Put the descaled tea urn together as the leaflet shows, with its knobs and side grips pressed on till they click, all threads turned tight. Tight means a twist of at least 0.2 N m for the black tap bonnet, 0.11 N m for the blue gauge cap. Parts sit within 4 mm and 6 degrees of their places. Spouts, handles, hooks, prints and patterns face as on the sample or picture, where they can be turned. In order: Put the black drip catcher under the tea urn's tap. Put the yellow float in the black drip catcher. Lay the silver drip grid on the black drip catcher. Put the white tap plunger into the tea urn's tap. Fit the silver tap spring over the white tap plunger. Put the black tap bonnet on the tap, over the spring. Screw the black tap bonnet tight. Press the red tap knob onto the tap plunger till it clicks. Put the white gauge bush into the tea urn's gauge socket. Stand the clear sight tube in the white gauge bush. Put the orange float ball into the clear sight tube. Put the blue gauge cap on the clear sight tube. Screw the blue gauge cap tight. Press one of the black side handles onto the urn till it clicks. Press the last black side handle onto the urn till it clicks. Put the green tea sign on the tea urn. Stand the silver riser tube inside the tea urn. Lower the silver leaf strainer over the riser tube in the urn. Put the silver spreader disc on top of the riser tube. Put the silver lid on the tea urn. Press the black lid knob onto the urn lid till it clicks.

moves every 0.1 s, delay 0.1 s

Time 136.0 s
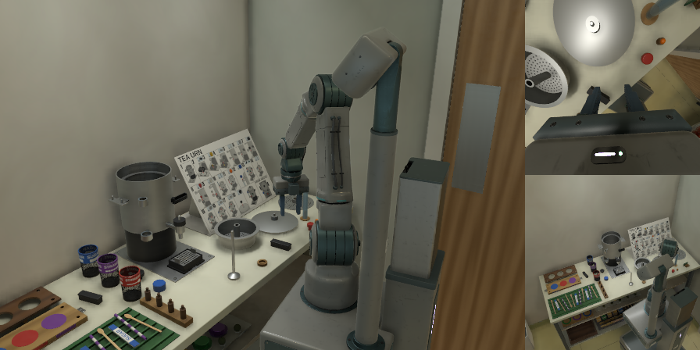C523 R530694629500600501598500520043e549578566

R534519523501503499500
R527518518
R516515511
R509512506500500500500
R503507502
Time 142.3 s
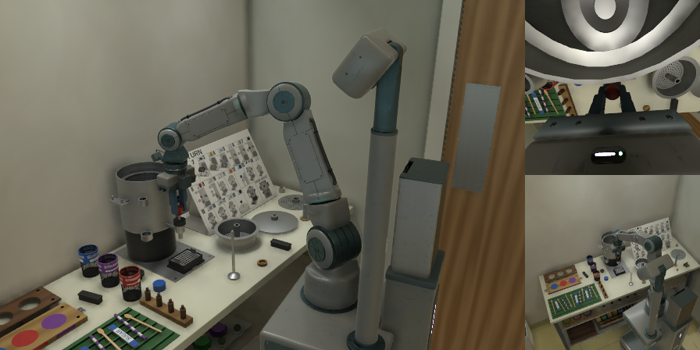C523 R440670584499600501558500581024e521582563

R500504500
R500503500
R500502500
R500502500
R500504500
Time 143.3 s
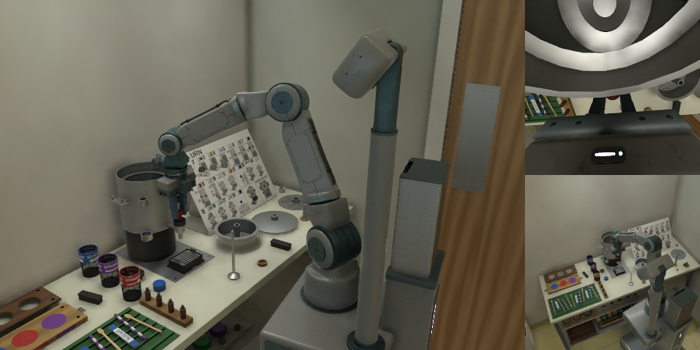C523 R440673584499600501558500581024e520582564

R500503500
R500505500
R500507500
R500509500
R500510500
R500512501
R500514501
R500516501
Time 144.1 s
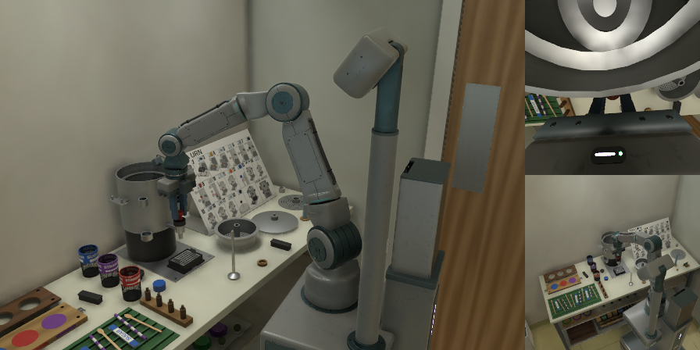C523 R440673584499600501558500581024e520582564

R500518501
R500520501
R499501501
hold
hold
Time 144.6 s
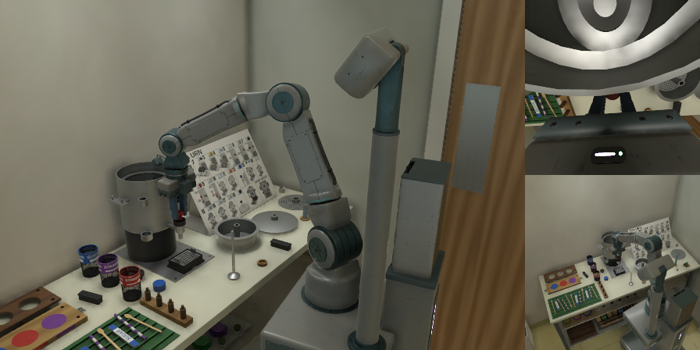C523 R440673584499600501558500582024e520582564

hold
R500502500
hold
R500500500
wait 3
R500500500500500500510
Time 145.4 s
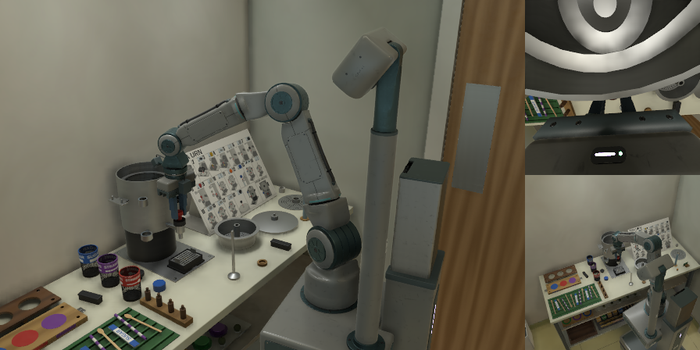C523 R440673584499600501558500581024e520582564

R500500500500500500509
hold
hold
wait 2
R501491500
R502482501
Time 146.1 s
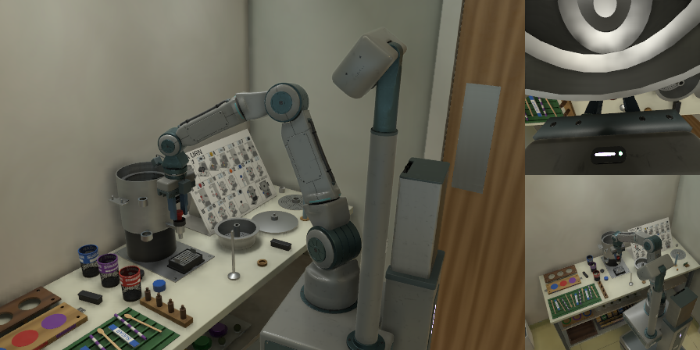C523 R440672584499600501558500582033e520582563

R504476504
R507477509
R514482518501501502500
R522488528502502503510
R530495537503502504500
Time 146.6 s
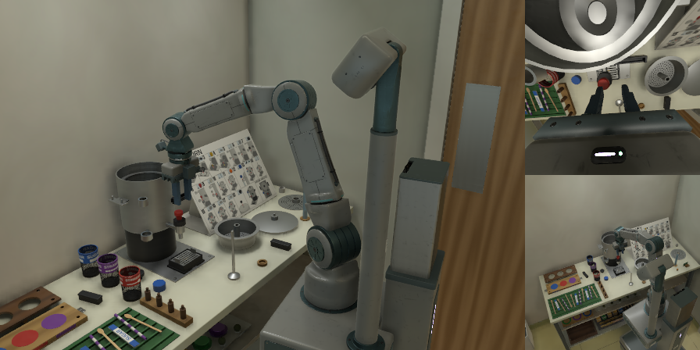C523 R444662589497600502559500581034e524580561

R533501543504502505500
R535504545505503506500
R536507546505503506500
R535509545505503505500
R535511545505503505500
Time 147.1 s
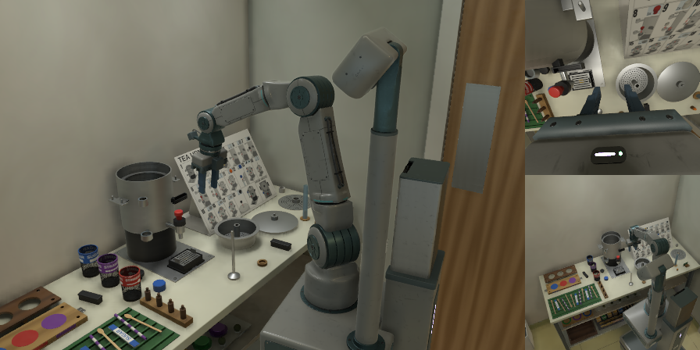C523 R463664615487599510563500578043e535577558

R535511545505503505500
R535512545505503506500
R534513545506503506500e513503514
R535514545506503505500e514505517
R535514544505503505500
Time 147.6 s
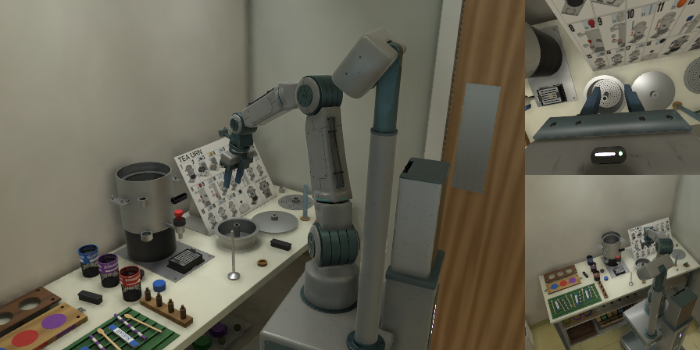C523 R480671639478595520567500575043e541578565

R534514544505503505500
R534514544506503505500
R534515545506503505500
R534515545506503505500
R533516545506503505500
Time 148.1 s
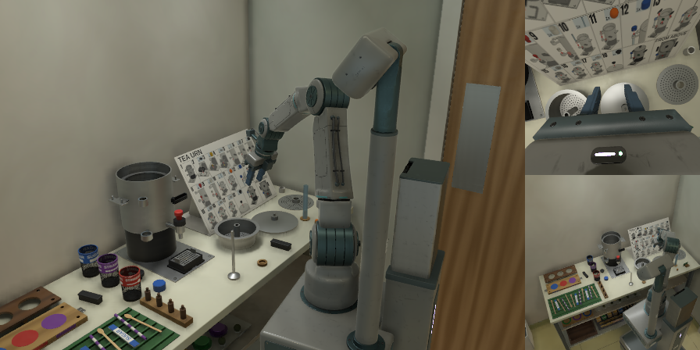C523 R497678664470591530570500571043e548583577

R533516545506503505500
R532516545506503505500
R531517546506503505500
R531518546506502505500
R530519546506502505500
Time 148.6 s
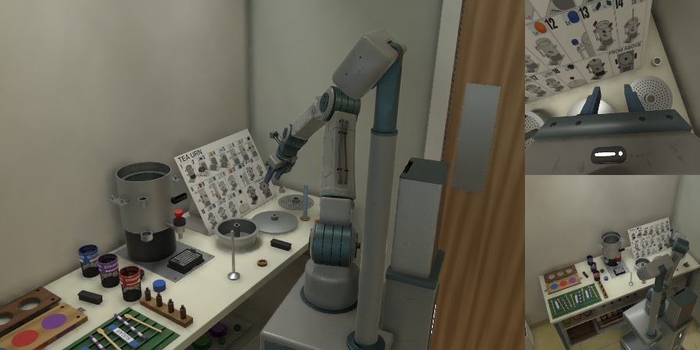C523 R513687688464584540574500568043e560594593

R529520546506503505500
R525522545506503504500
R521523544506503504500
R514523538505502503500
R508521530503501502500
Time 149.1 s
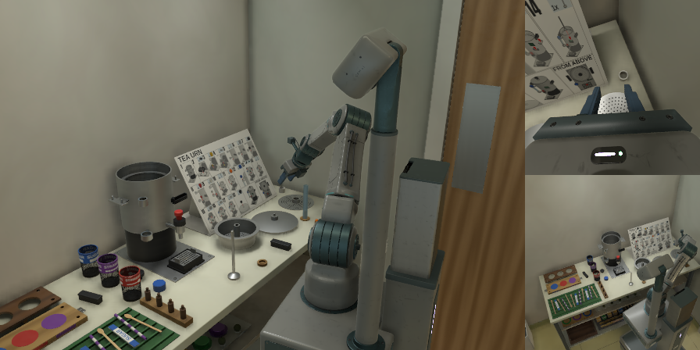C523 R524697710459578548577500564043e569609606

R501517520
R497513512
R496507505
hold
hold
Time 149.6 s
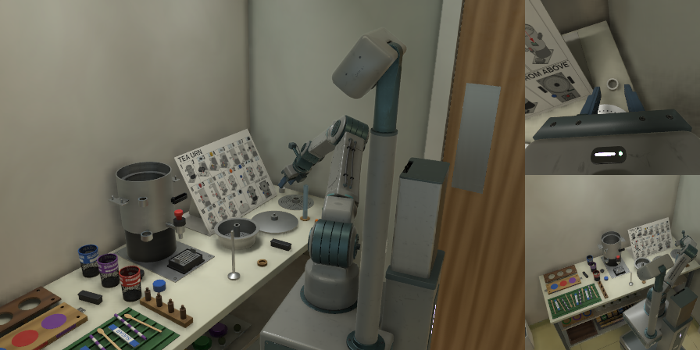C523 R524704718459576550577500564043e569620613

hold
R500500500
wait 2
R497504504
R494509508
R492512509
R494511508
R496508506
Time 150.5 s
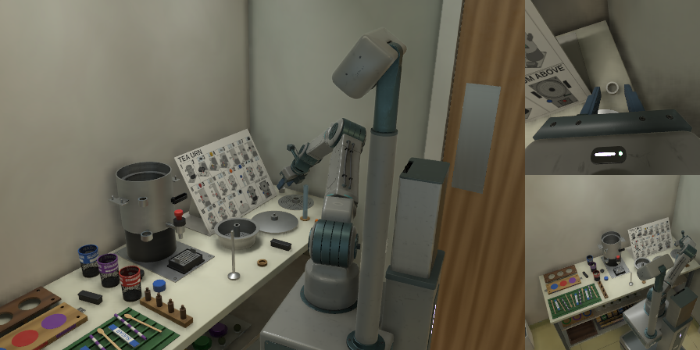C523 R522707720459576550577500564043e567623616

R498505504
R498502501
hold
R500500500501500500475
hold
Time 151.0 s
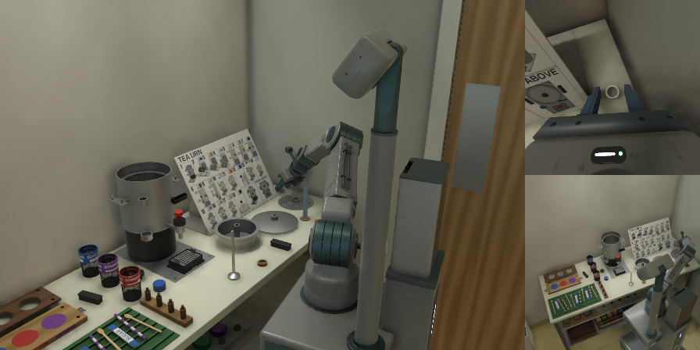C523 R520710722459576550577500564043e566626617

hold
hold
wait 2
R499492498500500500490
R498484495
R495478487499501500500
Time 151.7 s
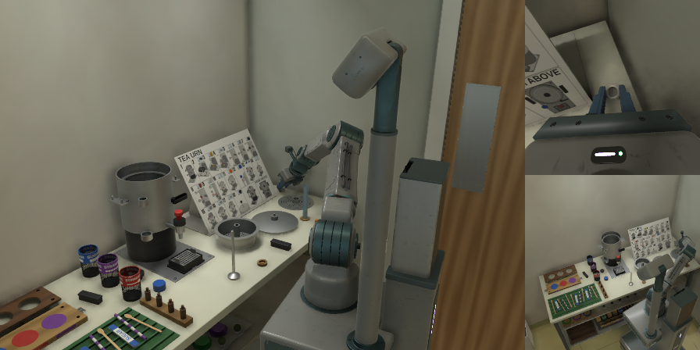C523 R520708722459576551577499564024e566625617

R491478478499502499500
R486476467499502499500
R482474459498502499500
R482474454498503499500
R481477453498503499500
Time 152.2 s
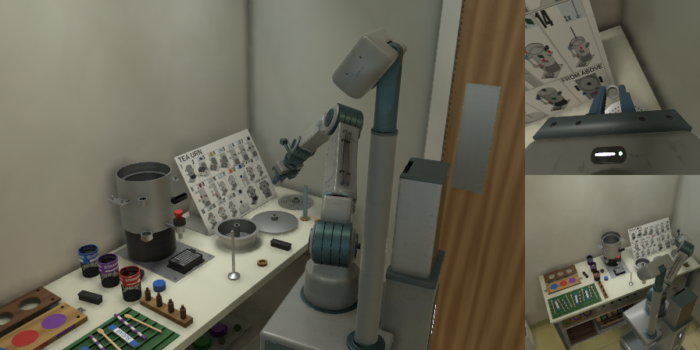C523 R514695706461577550579499561023e563608607

R480479452
R479480452499502500500
R479482452499502500500
R479483452498502499500
R479485451498502499500
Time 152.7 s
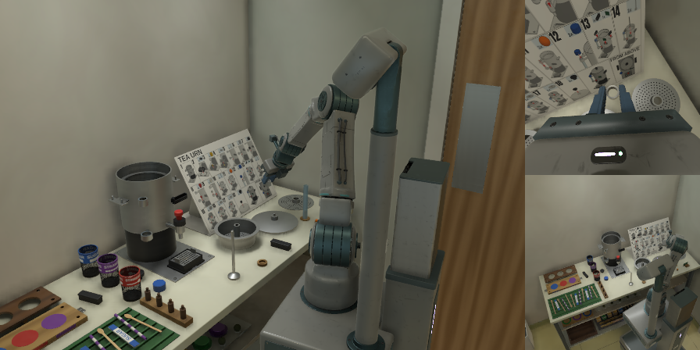C523 R504684678465579551582500558023e554587583

R477486451499502500500
R477487451500502500500
R478488451499502500500
R477489450499502499500
R477490450499502499500
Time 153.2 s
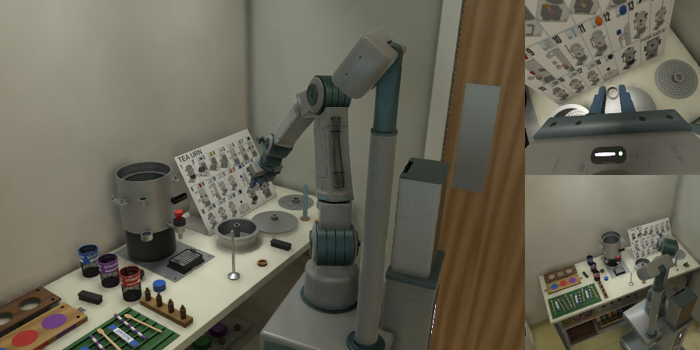C523 R493678651467579551584500554023e544576561

R476490451
R476490451500502500500
R476491452
R474492452500502500500
R474493453499502500500
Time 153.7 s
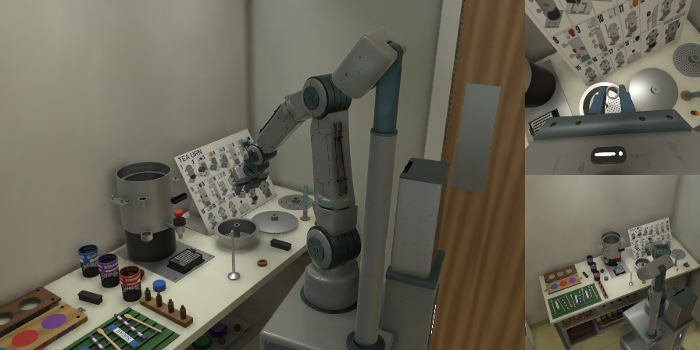C523 R482673625469579552586500552023e544573541

R473493453499502500500
R472494452500502500500
R471494452500502501500
R469494454500502501500
R468495456500502500500
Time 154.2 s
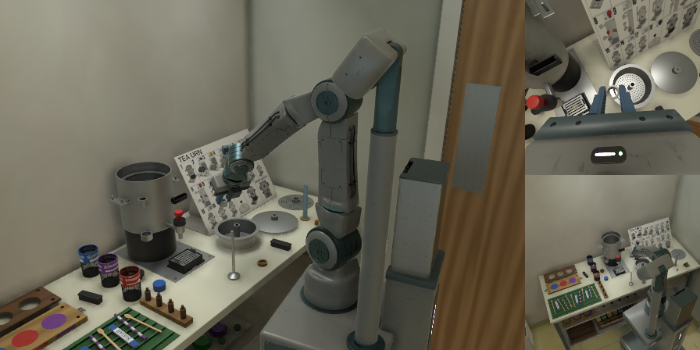C523 R468669600470579553587500549023e547572532

R465496457500502500500
R462497459500502501500
R459498463501502501500
R455500468
R451502475501501500500e461507528
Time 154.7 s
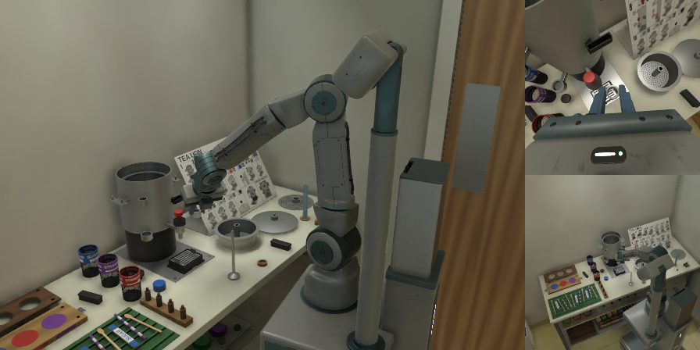C523 R449668579472578555589500546023e538573537

R448504482501502501500
R448506491501502501500
R450508496502501501500
R457510501502501501500
R466512504
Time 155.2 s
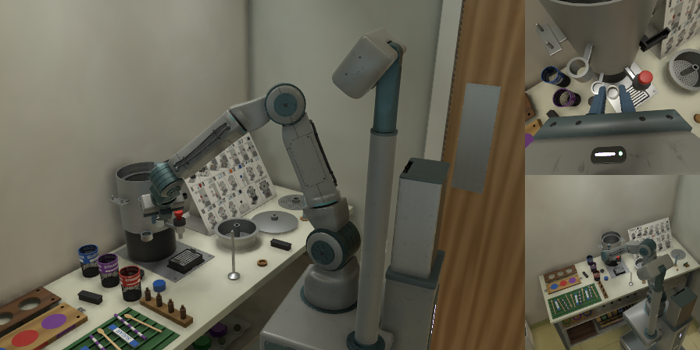C523 R423671573473577558591500542023e514581550

R478512504501500501500
R489511502
R496507500
hold
hold
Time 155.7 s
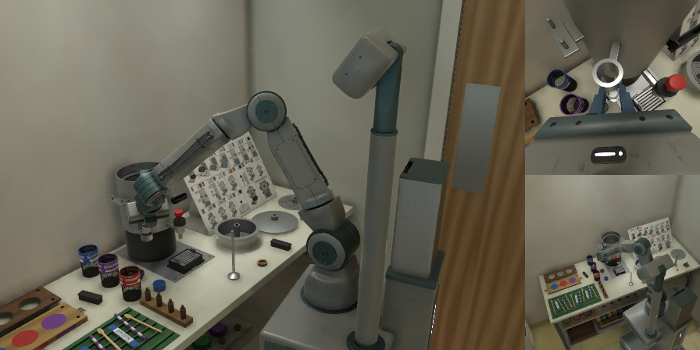C523 R417676573472576559591501542023e506585552

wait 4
R500501501
R500503501
R500505501
R500505500
R500504500
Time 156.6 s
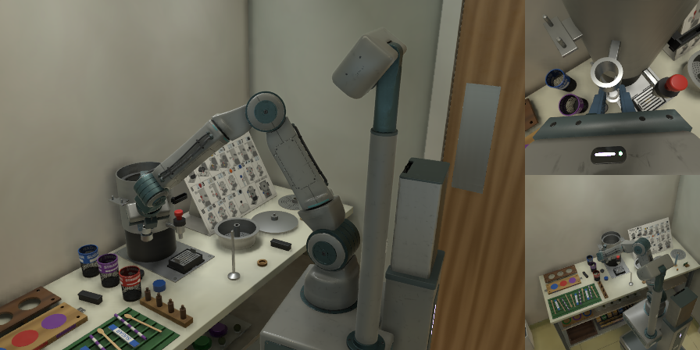C523 R417677574472576559591501542023e506585552

R500503500
R500502500
R500503500
R500504500
R500504500
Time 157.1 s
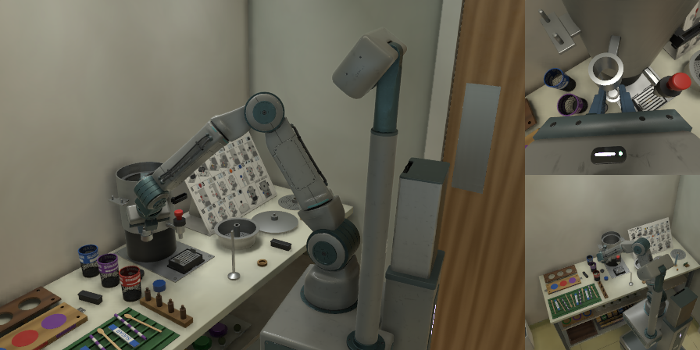C523 R417678574472576559591501542023e505585552

R500504500
R500504500
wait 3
R500504500
R500505500
R500507500
R500509500
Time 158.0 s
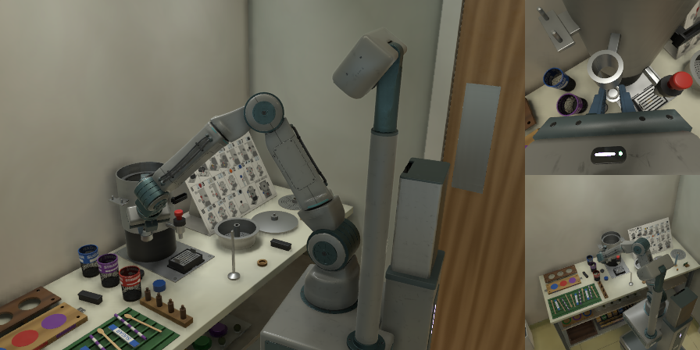C523 R417679573472576559591501542023e505586552

R500510500
R500511500
R500511501
R500512501
R500514501
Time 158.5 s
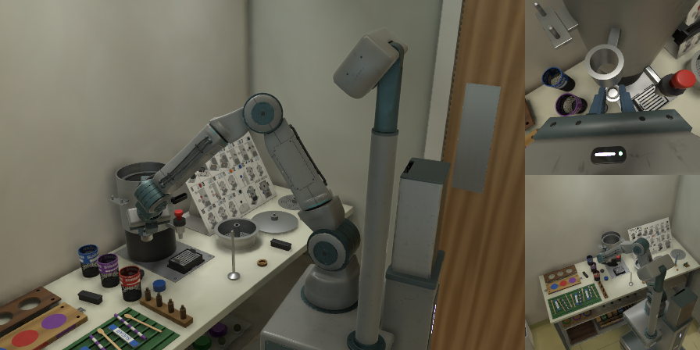C523 R417680573471575560591501542023e504586552

R501516500
hold
hold
R500508501
R500502501
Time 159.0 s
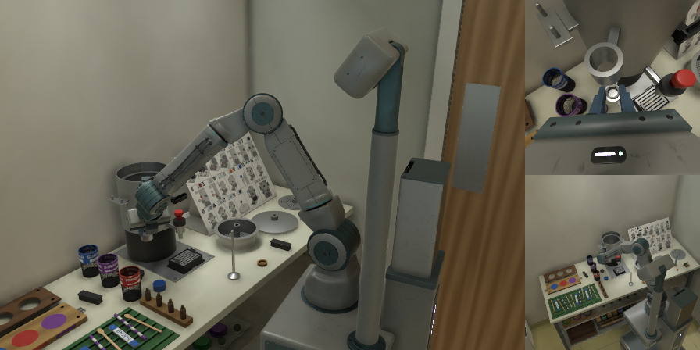C523 R417680573471574560591501542023e504586552

R500500501
R500500501498500499510
R500500501500500500509
hold
R500500499500500500500
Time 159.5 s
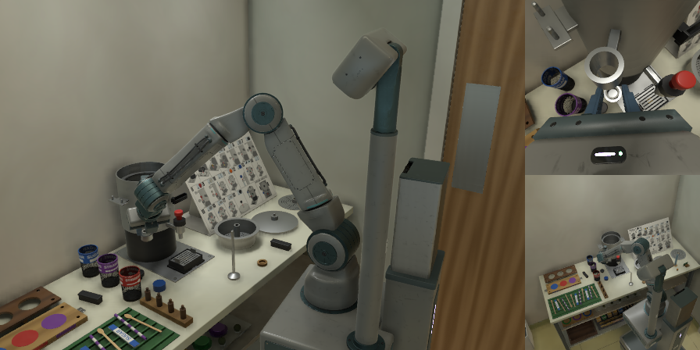C523 R417680574472576559591501542032e504586552

hold
hold
hold
R502493495
R506485490e510494497
R513477486499500500500
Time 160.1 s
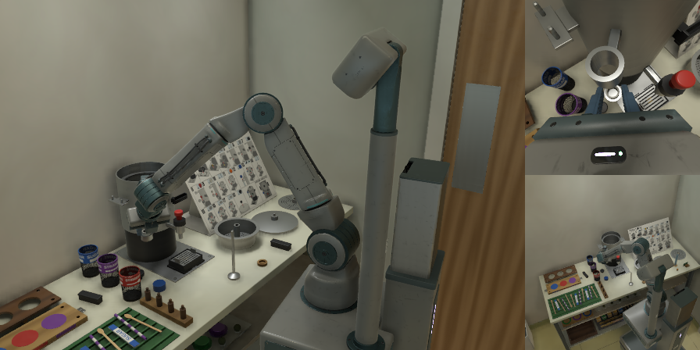C523 R417679573472576559591501542032e505585552

R520474488498499499500
R528475494497498498500
R535477502495498498503
R542482512494498497500
R546486519493498497500
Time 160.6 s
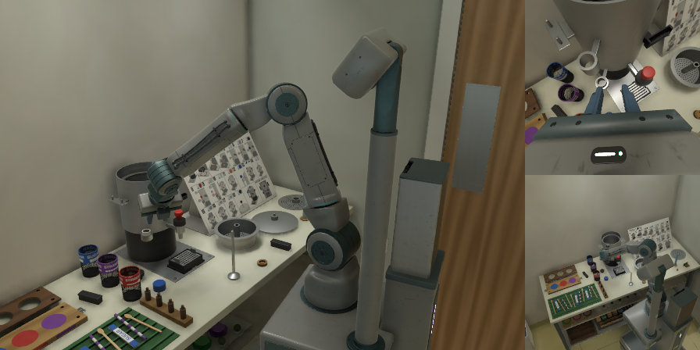C523 R431666570472580554589501545035e526576544

R547491524493498497500
R546494527493498497500
R545497530493497496500
R545499531493497496500
R544501532494497496500
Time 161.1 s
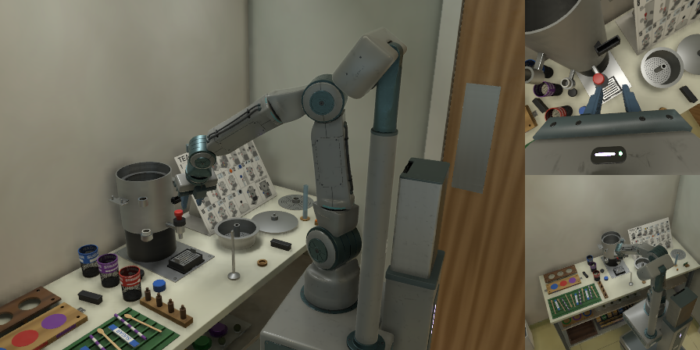C523 R454662585476587543587501549035e544572533

R544502532494497496500
R543503533493497496500
R543503533493497496500
R542504534494497496500
R542504534494497496500
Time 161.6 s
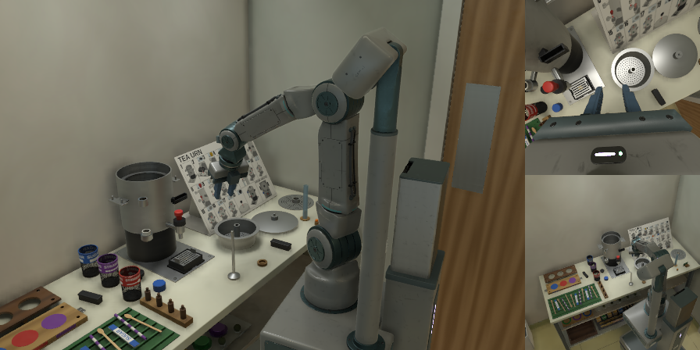C523 R477663603480593531585501553035e548572532

R542505535494498496500
R542505534494498496500
R541505534494497496500
R542505535494497496500
R542506535494497496500
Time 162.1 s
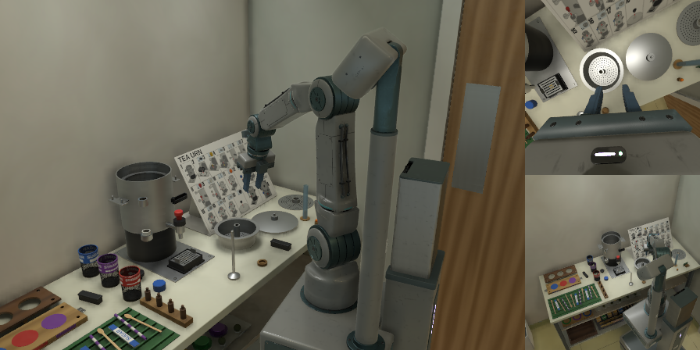C523 R498666622486597520582501557035e545573542

R542506535495497495500
R541506534495497495500
R541507534494497495500
R542508535494498496500
R542508535495498496500
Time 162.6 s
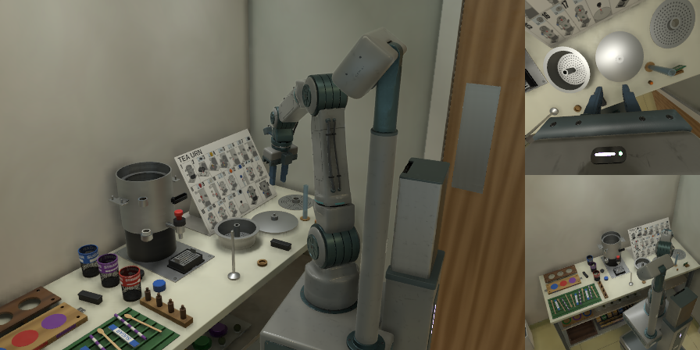C523 R519669641493599509579500561035e542576560

R540509533495498496500
R538510531496498496500
R532511527497498497500
R525510521
R515510513500500499500e506508516
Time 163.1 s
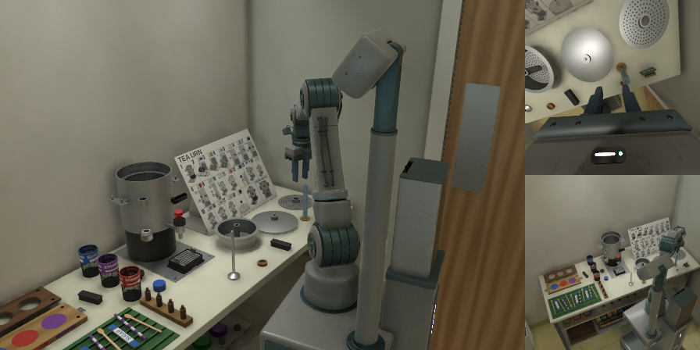C523 R538674658499600501577500564035e542583577

R508510507500500499500
R503507502
hold
hold
hold
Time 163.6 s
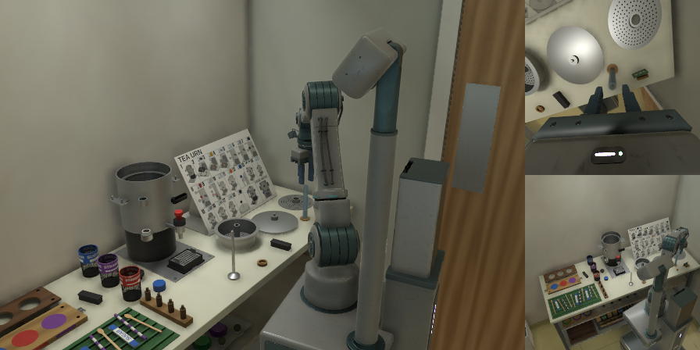C523 R541678660500600501577499564035e543584579

hold
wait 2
R500506501
R500513501
R500517501
R500516500
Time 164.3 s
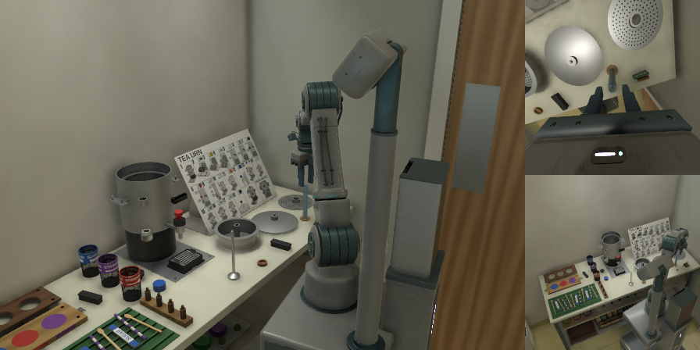C523 R541681661500600501577499564035e543585580

R500512499
R500507499
hold
hold
R500500500500500500477
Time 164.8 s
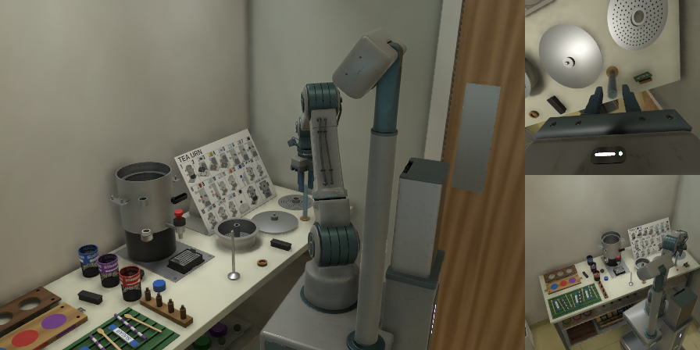C523 R541685661500600501577499564035e543586582

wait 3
R499500500500500500494
hold
R500500500
hold
hold
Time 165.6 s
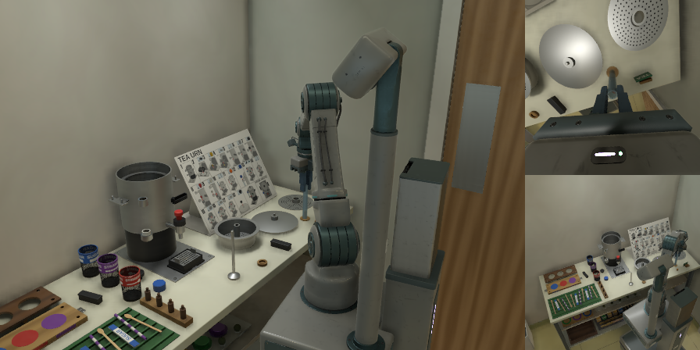C523 R540685661500600501577499564016e543586582

R500490500
R500480500
R499474499
R496475498
R489478493
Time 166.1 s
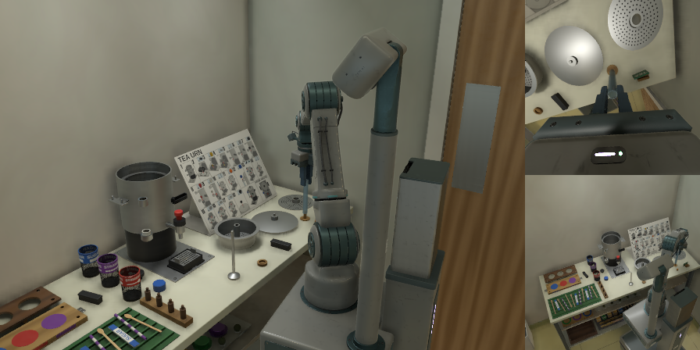C523 R540678660500600501577499564016e543584579

R481479488500499500500
R471479481500498500500
R462477476500498500500
R458477472500498500500
R456477471499497500500
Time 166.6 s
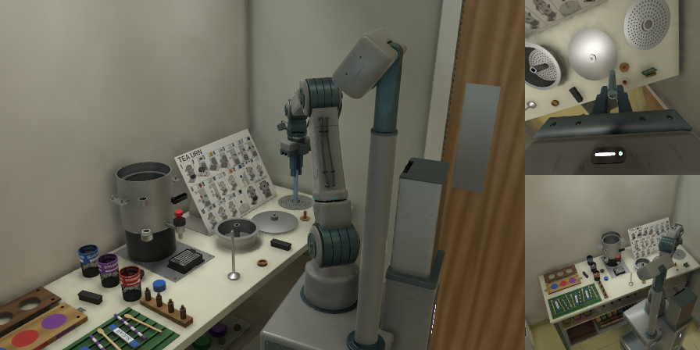C523 R527666651500600502575499566016e541579567

R456478471499497500500
R455479471500497500500
R455479471500497501500
R454479471499497501500
R455480471499497500500
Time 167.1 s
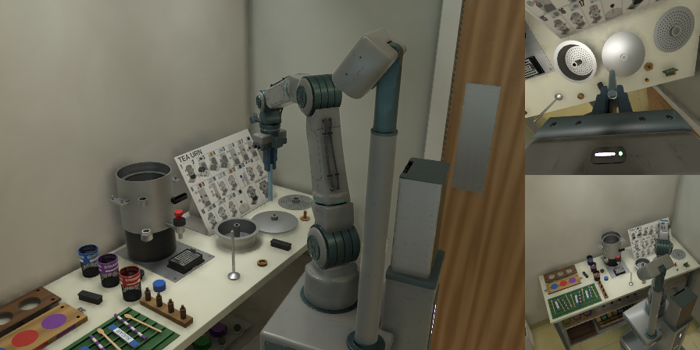C523 R504655635500600501572499570016e539575555

R455480471500497500500
R455480470500497500500
R454480471500497500500
R454481471499497500500
R455481470499497501500
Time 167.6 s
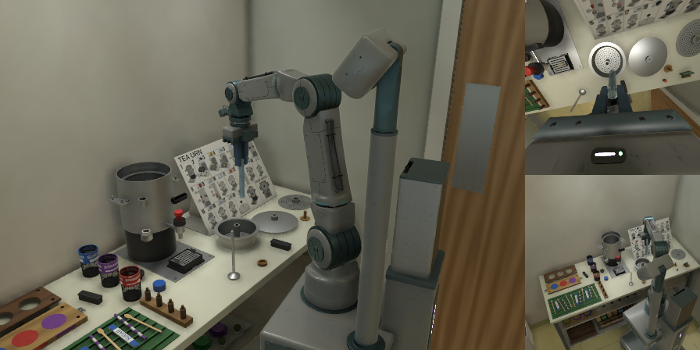C523 R483645620500600501568499573016e537575551

R455481470500497501500
R454481471500497500500
R454482471500497500500
R454483471500497500500
R454482470500497500500
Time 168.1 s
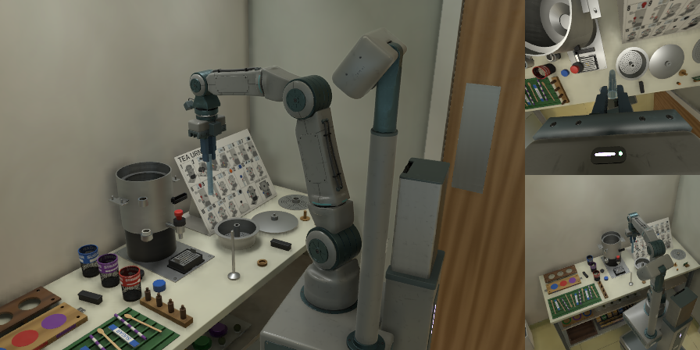C523 R458634602500600501564499577016e529576551

R454482470500497500500
R454483470499497501500
R454484470499497501500
R454486471500497500500
R456488472
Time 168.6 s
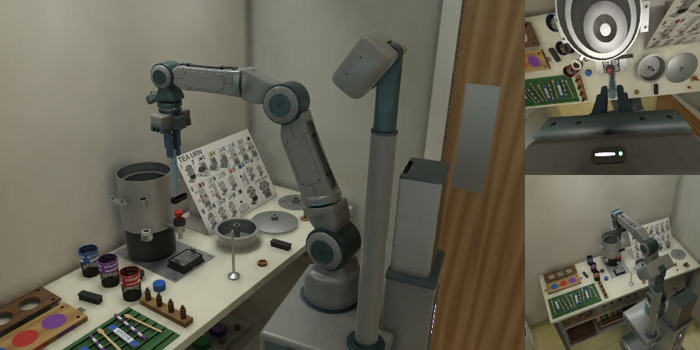C523 R434625585499600500560500580016e513582554

R462491475500498500500
R469494480
R478500486
R486504491
R495504496
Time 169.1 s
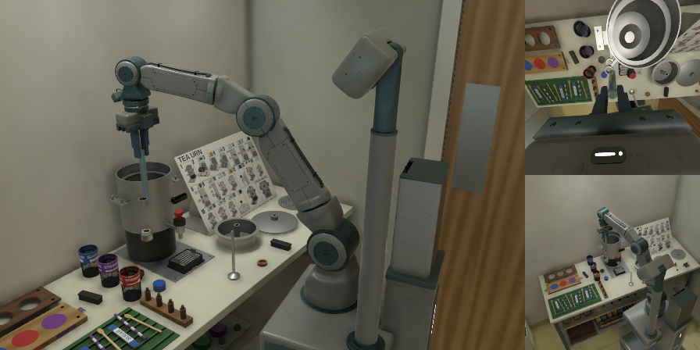C523 R418622573500600500558500582016e500589554

hold
hold
R500500501
hold
hold
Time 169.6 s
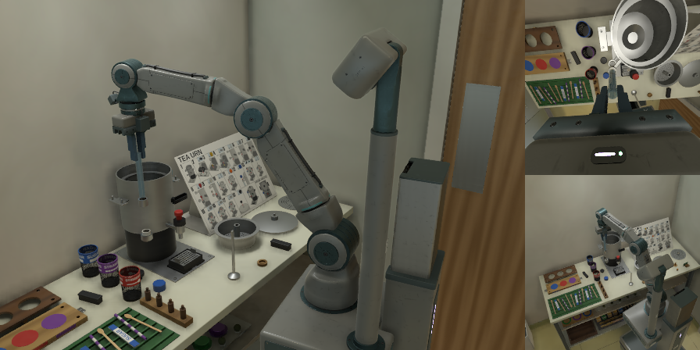C523 R417623573499600500558500582016e500589554

hold
hold
R500502500
R500504500e502499503
R500505501e503499503
R501505501e502499502
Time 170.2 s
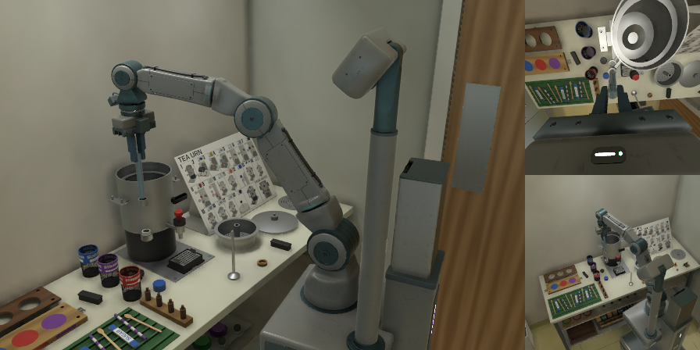C523 R417624573499600500558500581016e500589554

R501505500
hold
R500500500500500500500
R499500500500500499500
hold
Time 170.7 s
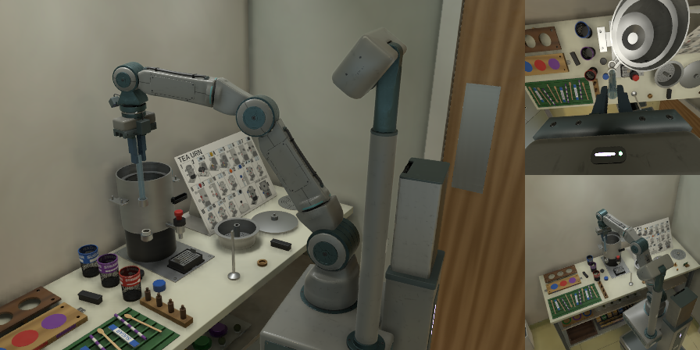C523 R418625573499600501558500581016e501588554

hold
hold
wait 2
R500499500
R501498499
hold
